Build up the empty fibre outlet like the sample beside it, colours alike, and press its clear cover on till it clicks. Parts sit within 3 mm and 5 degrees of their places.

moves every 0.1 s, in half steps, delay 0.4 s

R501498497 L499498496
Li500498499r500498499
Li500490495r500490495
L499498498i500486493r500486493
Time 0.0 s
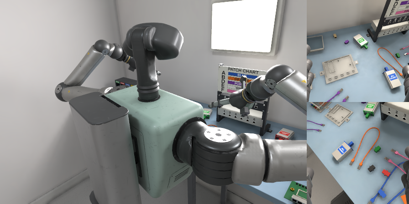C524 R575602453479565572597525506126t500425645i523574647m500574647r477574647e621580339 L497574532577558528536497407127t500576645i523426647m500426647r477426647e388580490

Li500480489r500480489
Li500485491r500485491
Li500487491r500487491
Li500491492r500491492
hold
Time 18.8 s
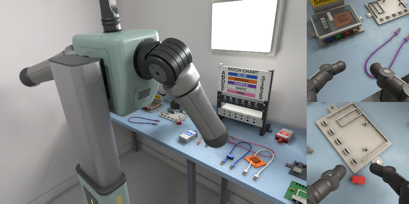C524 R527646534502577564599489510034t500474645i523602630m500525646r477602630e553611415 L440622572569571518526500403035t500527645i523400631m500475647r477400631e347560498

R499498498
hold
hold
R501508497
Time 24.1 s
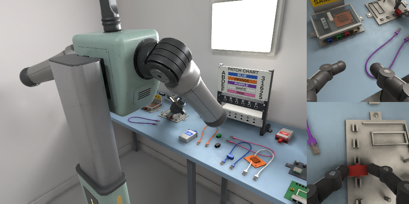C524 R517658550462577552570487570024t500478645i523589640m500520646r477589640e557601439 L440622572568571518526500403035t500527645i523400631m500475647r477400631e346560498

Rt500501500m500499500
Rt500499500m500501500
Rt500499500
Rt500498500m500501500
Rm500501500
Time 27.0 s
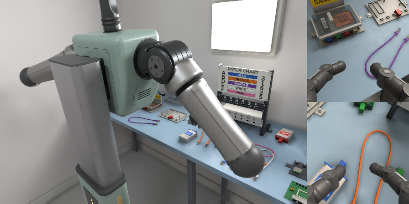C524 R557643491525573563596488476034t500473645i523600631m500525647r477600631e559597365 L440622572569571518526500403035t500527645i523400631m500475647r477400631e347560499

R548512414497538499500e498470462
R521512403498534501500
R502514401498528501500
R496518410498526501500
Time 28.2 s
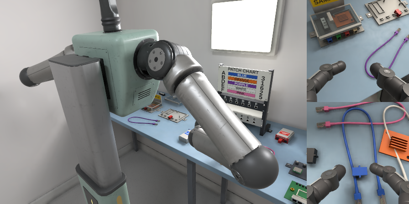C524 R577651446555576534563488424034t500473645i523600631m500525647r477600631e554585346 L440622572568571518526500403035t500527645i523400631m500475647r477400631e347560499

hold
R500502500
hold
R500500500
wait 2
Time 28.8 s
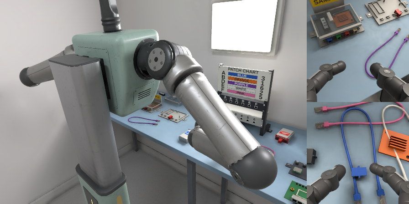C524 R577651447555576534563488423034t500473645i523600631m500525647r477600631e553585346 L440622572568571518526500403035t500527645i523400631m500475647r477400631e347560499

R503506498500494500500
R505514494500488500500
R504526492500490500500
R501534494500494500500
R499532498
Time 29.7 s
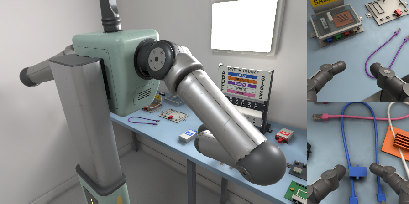C524 R577658446553576537568487428034t500473645i523600631m500525647r477600631e556581345 L440622572568571518526500403035t500527645i523400631m500475647r477400631e347560499

Rt500502500i500502498m500498500r500502498
Rt500505500m500495500
Rm500495500
Rt500505500m500495500
R502500499t500505500i500503497m500494500r500503497
Rt500502499m500495498
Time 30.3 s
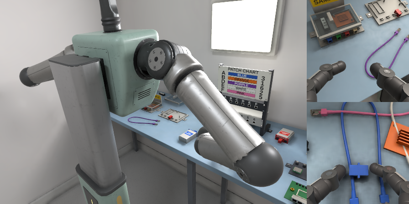C524 R577660446553576537568488428032t500474645i523600632m500524647r477600632e555582345 L440622572568571518526500403035t500527645i523400631m500475647r477400631e347560499

Rt500503499i500500499m500493498r500500499
Ri500499501m500495498r500499501
Ri500499501r500499501
hold
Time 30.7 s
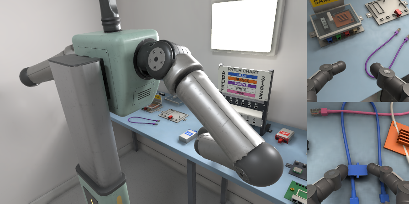C524 R577660446553576537568488428025t500478645i523599632m500520647r477599632e555582345 L440622572568571518526500403035t500527645i523400631m500475647r477400631e347560499

Ri500499500r500499500
R501496502500498500500
R501478509500496500500
R503460522500494500500i500496503r500496503e523484506
R504460551500486500500
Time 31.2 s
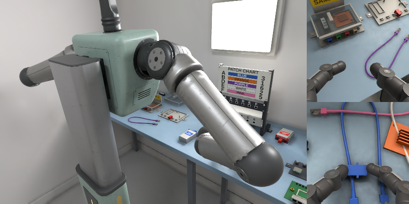C524 R577660446553576537568488428025t500477645i523597634m500520647r477597634e555582345 L440622572568571518526500403035t500527645i523400631m500475647r477400631e347560499

R498466579500478500500
R477472594500470500500
R452476596501464502500
R435482589501462502500e503542544
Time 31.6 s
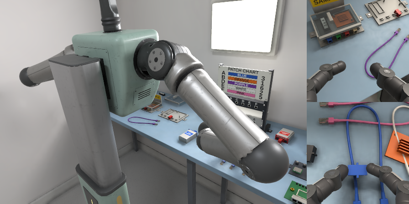C524 R578653452551576540573487432025t500477645i523593637m500520647r477593637e559580347 L440622572568571518526500403035t500527645i523400631m500475647r477400631e347560499

R427486581500462500500e501542548
R423490579500460500500e497544553
R423492579501458502500e496544558
R425494581501458502500i500499501m500495498r500499501e496544566
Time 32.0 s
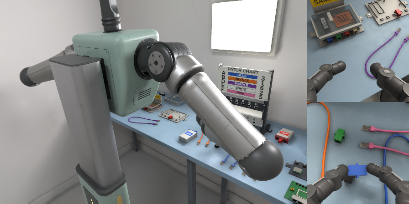C524 R569648473539576552587488453025t500477645i523591638m500520647r477591638e561588355 L440622572568571518526500403035t500527645i523400631m500475647r477400631e347560499

R429496583500458500500e496544578
R432498585498458501500e498544589
R436500587499458503500i500501499r500501499e498538599
R439500591501458502500e499530608
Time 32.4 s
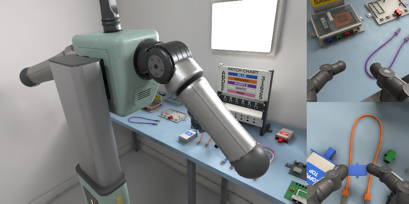C524 R552646492521576561597487482025t500477645i523591638m500520647r477591638e560598369 L440622572568571518526500403035t500527645i523400631m500475647r477400631e347560499

R440502590500460500500e498520610
R441504591498460501500i500499500r500499500e497512616
R441504594498458501500e495504620
R440504592500460500500i500497502r500497502e493496617
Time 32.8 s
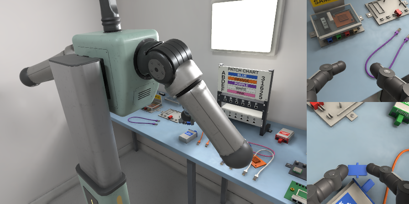C524 R537646512501576565598487513025t500477645i523591638m500520646r477591638e559607390 L440622572568571518526500403035t500527645i523400631m500475647r477400631e347560499

R441506594501460502500
R443510593501460502500
R444512592500460500500
R449514581500466500500
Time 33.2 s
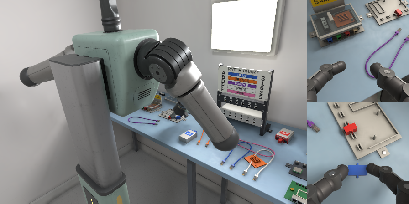C524 R525648531484576562591488539025t500477645i523590638m500520646r477590638e559608410 L440622572568571518526500403035t500527645i523400631m500475647r477400631e347560499

R457516571500472500500
R469518550500478500500
R480516531500486500500
R492510513
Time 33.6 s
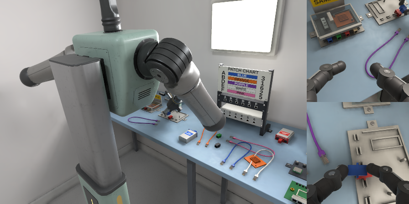C524 R511651554464576554574488567025t500477645i523589640m500520646r477589640e553602441 L440622572568571518526500403035t500527645i523400631m500475647r477400631e346560498

R498500501502498499500i500501499m500496499r500501499
R501498497
R501498497
hold
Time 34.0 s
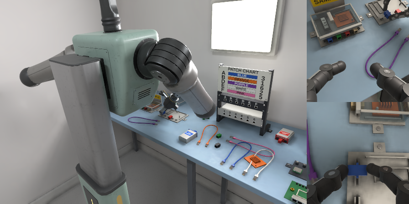C524 R506655562458576549565488575025t500477645i523588640m500520646r477589640e549597453 L440622572568571518526500403035t500527645i523400631m500475647r477400631e346560498

R501502497502502499500
R501506497
R501506497
R501506497i500501499r500501499
R501506497
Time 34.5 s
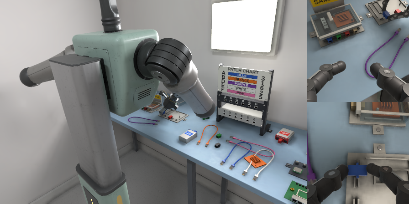C524 R506655562458576549565487575025t500477645i523589639m500520647r477589639e549598452 L440622572568571518526500403035t500527645i523400631m500475647r477400631e346560498

R501508497
R499510498
R501512497
R501508497
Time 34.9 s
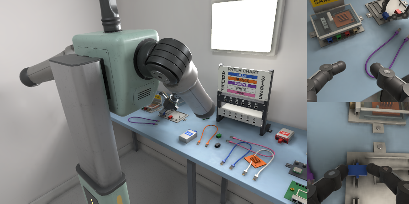C524 R506657562459576550565487575025t500477645i523590639m500520647r477590639e549598452 L440622572568571518526500403035t500527645i523400631m500475647r477400631e346560498

hold
hold
R501500497
hold
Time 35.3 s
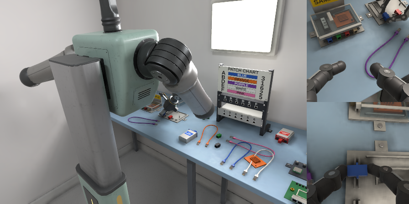C524 R506659562458576550565487575025t500477645i523590638m500520647r477590638e548598452 L440622572568571518526500403035t500527645i523400631m500475647r477400631e346560498

R501494497t500504499i500499501m500495499r500499501
R500486500
R500482500
R497482499
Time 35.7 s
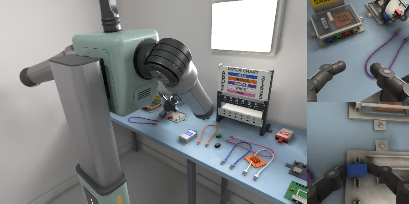C524 R506659562459576550565487575025t500477645i523590638m500520647r477590638e548598452 L440622572568571518526500403035t500527645i523400631m500475647r477400631e346560498

R499488498
hold
Rt500503499i500501499m500496499r500501499
hold
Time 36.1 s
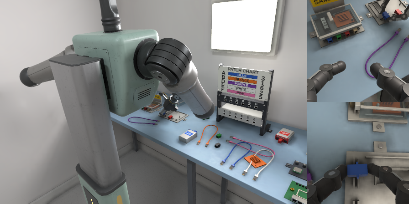C524 R506657562459576550565487575024t500478645i523590639m500520647r477590639e549598452 L440622572568571518526500403035t500527645i523400631m500475647r477400631e346560498

hold
hold
R499498496
R499496496
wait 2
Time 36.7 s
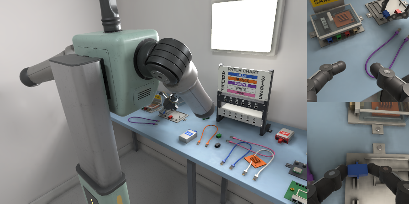C524 R506656563459576550565487575024t500478645i523590638m500520647r477590638e549598453 L440622572568571518526500403035t500527645i523400631m500475647r477400631e346560498

hold
R501500494499508503500
R503504493499514506500e501508487
R503504493
hold
R499502498
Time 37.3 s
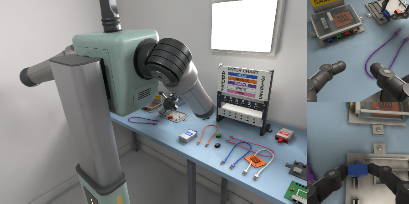C524 R506655562459576550566487574024t500478645i523590638m500520647r477590638e549598452 L440622572568571518526500403035t500527645i523400631m500475647r477400631e346560498

R499504498
R499506498
R501508497
R499506496
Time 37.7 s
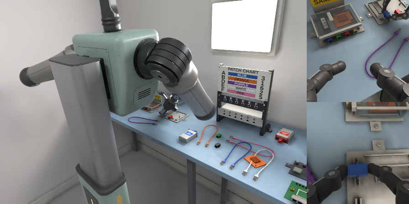C524 R506656562460576552570489570024t500478645i523590638m500520647r477590638e549599450 L440622572568571518526500403035t500527645i523400631m500475647r477400631e346560498

R499506496
hold
hold
hold
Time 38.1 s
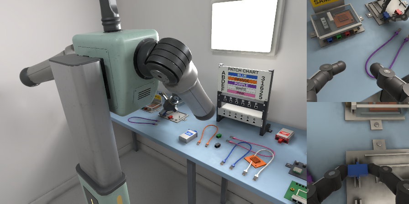C524 R506658562460576552570489570024t500478645i523590638m500520647r477590638e549599450 L440622572568571518526500403035t500527645i523400631m500475647r477400631e346560498

R501500497502502499500
R501502497503502498500
R501502497503500498500
hold
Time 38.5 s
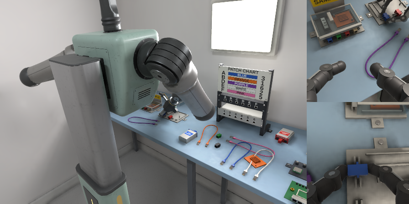C524 R506659562460576552570489571025t500478645i523590638m500520647r477590638e548599450 L440622572568571518526500403035t500527645i523400631m500475647r477400631e346560498

hold
hold
hold
Rt500501499m500498499
